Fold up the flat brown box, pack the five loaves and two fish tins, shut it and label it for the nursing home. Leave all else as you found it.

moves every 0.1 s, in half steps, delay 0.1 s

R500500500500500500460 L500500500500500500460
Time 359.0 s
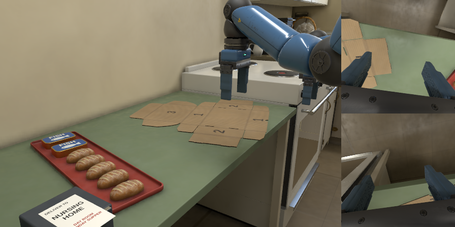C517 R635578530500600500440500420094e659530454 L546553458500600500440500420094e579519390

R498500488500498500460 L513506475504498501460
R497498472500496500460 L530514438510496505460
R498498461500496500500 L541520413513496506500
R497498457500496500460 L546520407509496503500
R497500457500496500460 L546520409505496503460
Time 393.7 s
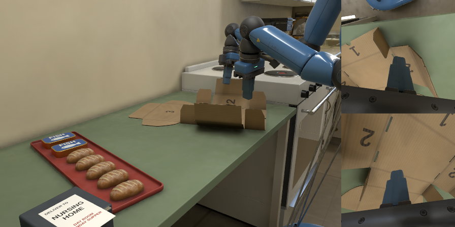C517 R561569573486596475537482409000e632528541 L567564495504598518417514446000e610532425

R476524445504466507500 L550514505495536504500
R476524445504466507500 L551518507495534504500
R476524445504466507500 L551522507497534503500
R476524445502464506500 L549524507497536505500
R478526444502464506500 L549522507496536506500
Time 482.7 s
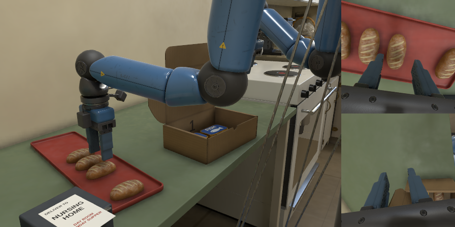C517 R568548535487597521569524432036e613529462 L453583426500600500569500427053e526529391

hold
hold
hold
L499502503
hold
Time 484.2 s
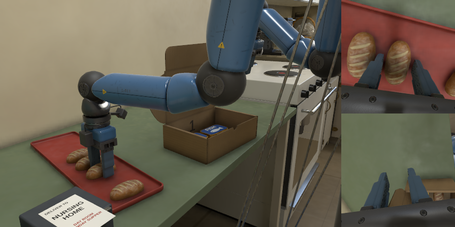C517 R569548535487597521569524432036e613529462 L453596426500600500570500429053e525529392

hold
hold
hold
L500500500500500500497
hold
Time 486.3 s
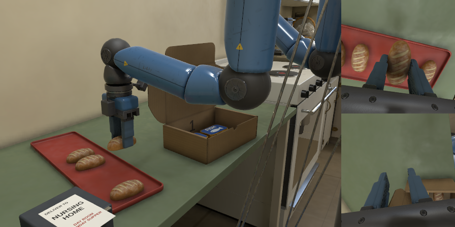C517 R569548535487597521569524432036e613529462 L473575430499600500570501429038e539529384

L595486539
L595492545
L594496549
L593498552
L591500554
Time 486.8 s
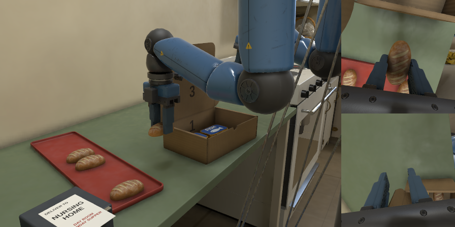C517 R569548535487597521569524432036e613529462 L498572442499600500571500429038e542529377

L590500557
L588500558
L588502558
L578512552
L564524542
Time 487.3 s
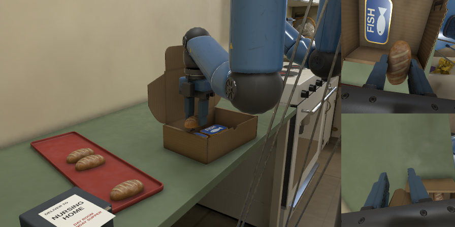C517 R569548535487597521569524432036e613529462 L523572458499600500570500429038e537529381

L540548527
L516570511
L503574503
L500568500
L500556500
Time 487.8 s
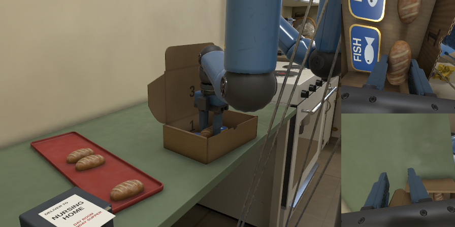C517 R569548535487597521569524432036e613529462 L530588462500600499571500429038e536529383

L502544499
L500524500
L500506500
hold
hold
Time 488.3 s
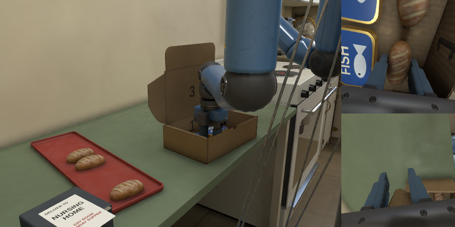C517 R569548535487597521569524432036e613529462 L530596462500600500571500429039e536529383

L500502500500500500511
hold
hold
L500500500
L500482500
L500452500
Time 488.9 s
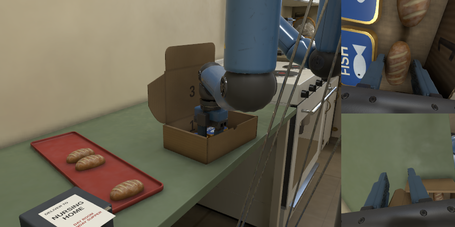C517 R569548535487597521569524432036e613530462 L530597462500600500571500429049e536529383

L500426500
L499412498
L489418491500502500504
L470434480500504500500
L449460466498504501500
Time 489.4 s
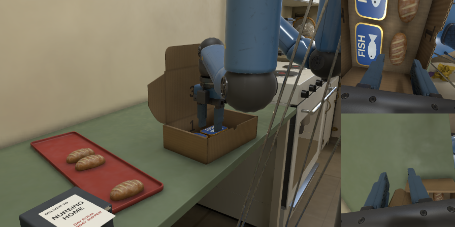C517 R569548535487597521569524432036e613529462 L528576461500600501570501428049e536529382

L428484452498504501500
L416496443500506500500
L414500442500506500500
L412500444499504503500
L411502447499504503500
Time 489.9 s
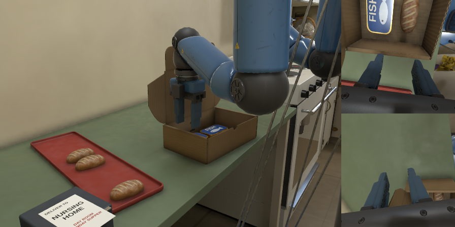C517 R569548535487597521569524432036e613529462 L509572449501600501567500425053e540529377

L410504449498506501500
L409504452498506501500
L406506457501506502500
L405510466501506502500
L405514478499504503500
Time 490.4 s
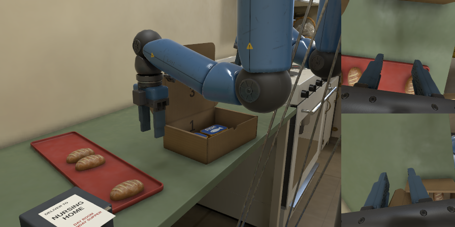C517 R569548535487597521569524432036e613529462 L482573434501600501562500422053e540529383

L405518493499504503500
L403524506499506503500
L402528517498506501500
L402528523500504500500
L403528525501504502500
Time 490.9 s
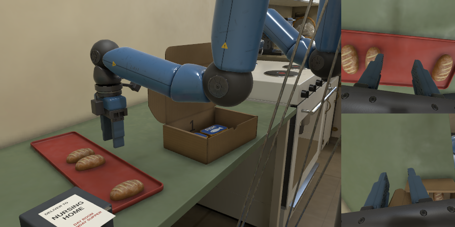C517 R569548535487597521569524432036e613529462 L458579434500600500559500419053e526529393

L426522520501504502500
L465508509
hold
hold
hold
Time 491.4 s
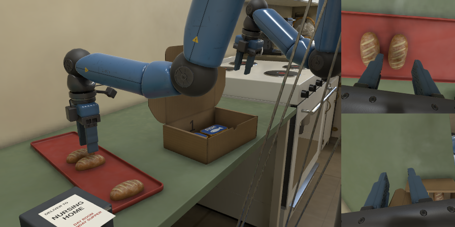C517 R569548535487597521569524432036e613529462 L442583438500600500557500418053e513526399

hold
L498532501500496500500
L498560501500494500500
L500558500500496500500
L502542499
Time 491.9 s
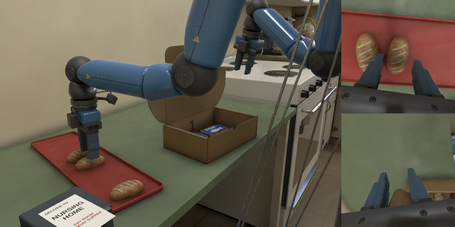C517 R569548535487597521569524432036e613529462 L442592438500600500559500419053e512525400

L502522499
L500506500
hold
L500500500500500500497
hold
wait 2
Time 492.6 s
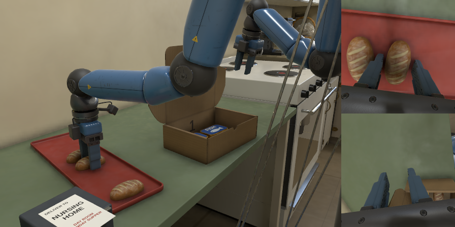C517 R569548535487597521569524432036e613529462 L443596438500600500559500420053e512525400

hold
L500498500500500500497
hold
L500500500500500500497
hold
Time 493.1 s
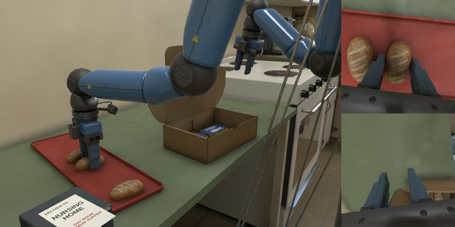C517 R569548535487597521569524432036e613529462 L443596438500600500559500420044e512525400

L500498500500500500497
hold
L500500500500500500497
hold
hold
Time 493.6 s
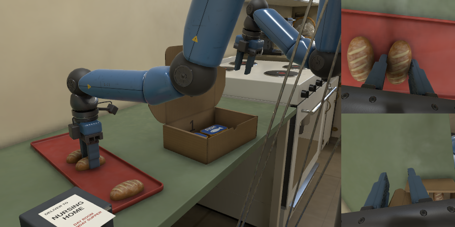C517 R569548535487597521569524432036e613529462 L443596438500600500559500420040e512525400

L500500500500500500497
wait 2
L504464499
L510432497500502500500
L535432491501512502500
L564448483499522503500
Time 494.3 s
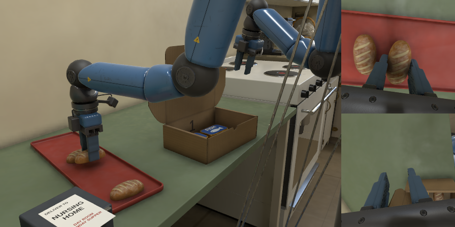C517 R569548535487597521569524432036e613529462 L444586437500600500558501418039e516527398

L584458479498528501500
L592464479500532500500
L595470482500534500500
L595474488500534500500
L595478501500534500500
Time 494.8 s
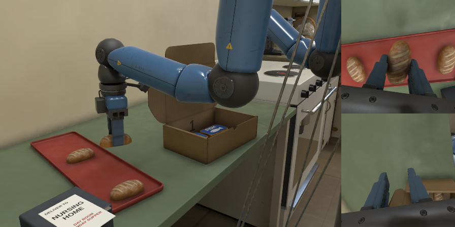C517 R569548535487597521569524432036e613529462 L465576433498600501535501406039e532529389

L595484515499534503500
L594490530499534503500
L592494544500532500500
L587496554500532500500
L582498559500534500500
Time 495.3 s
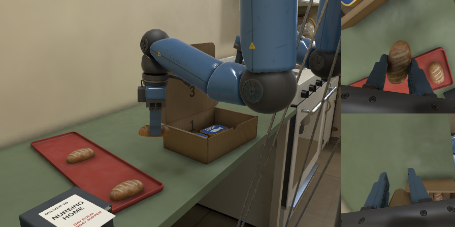C517 R569548535487597521569524432036e613529462 L494572440496600501501501400039e543529376

L579500567502534499500
L574500573502534499500
L571500576500532500500
L570500578500532500500
L570500580500534500500
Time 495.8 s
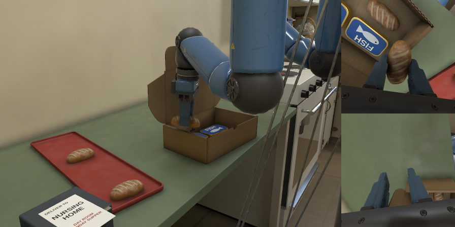C517 R569548535487597521569524432036e613529462 L514572459495600502469500405039e536529384

L570500580500534500500
L570500580502534499500
L568500579502534499500
L567502577501532502500
L561506573501530502500
